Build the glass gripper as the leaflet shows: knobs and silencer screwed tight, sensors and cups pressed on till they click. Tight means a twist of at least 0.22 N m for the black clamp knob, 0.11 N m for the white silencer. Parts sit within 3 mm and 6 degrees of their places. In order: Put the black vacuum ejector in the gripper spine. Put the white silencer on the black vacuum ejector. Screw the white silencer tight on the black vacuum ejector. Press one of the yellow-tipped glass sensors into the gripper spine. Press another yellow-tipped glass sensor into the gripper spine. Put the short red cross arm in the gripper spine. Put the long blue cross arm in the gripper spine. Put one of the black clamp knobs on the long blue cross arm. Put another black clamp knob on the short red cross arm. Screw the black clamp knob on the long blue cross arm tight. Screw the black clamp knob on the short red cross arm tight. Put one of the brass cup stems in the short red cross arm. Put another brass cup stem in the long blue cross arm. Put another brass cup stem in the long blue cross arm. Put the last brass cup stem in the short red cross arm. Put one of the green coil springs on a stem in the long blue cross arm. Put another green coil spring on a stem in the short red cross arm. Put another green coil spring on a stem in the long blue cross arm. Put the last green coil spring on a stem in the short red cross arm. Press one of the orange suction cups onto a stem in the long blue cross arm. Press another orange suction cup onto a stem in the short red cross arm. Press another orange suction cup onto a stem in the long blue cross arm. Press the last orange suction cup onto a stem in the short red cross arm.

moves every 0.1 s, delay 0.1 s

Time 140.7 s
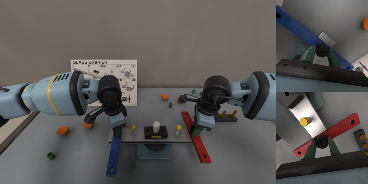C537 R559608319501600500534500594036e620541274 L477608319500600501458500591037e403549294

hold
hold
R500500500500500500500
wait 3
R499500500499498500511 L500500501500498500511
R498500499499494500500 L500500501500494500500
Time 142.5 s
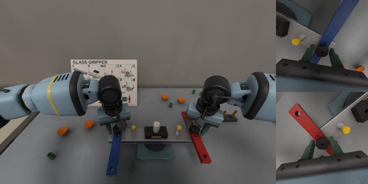C537 R558608318501600499406501534047e620542274 L477608320500600501406501466048e403550294

R500500500500446501500 L500500500499447500500
R500499500500446501500 L500500500500448500500e500499500
R500500500500445500500 L500500500500448500500
R500500500500445500500 L500499500500447500500
R500500500500445500500e500499500 L500500500500447500500e500500500
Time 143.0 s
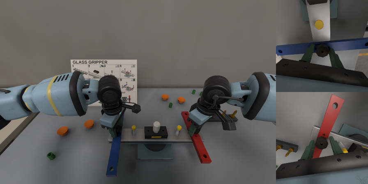C537 R558608318501600499422500437047e620543274 L477608320501600501476501403048e403551294

R500500500500446500500 L500500500500448500500
R500500500500445500500 L500500500500447500500
R500501500500445500500 L500501500499447500500
R500500500500445500500e500499500 L500500500499448500500e501499500
R500500500500445500500 L500500500500448500500
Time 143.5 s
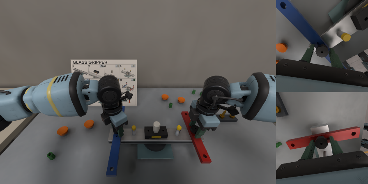C537 R558609318501600499513499401047e621543274 L477608320501600501568500427048e403552294

R500499500500445500500 L500500500500447500500
R501501500499446500500e499500501 L500501499500447500500
R500500501499446500500 L500500500500447500500
R500500500500445500500 L500500500500448500500e500499500
R500500500500445501500 L500500500500448500500
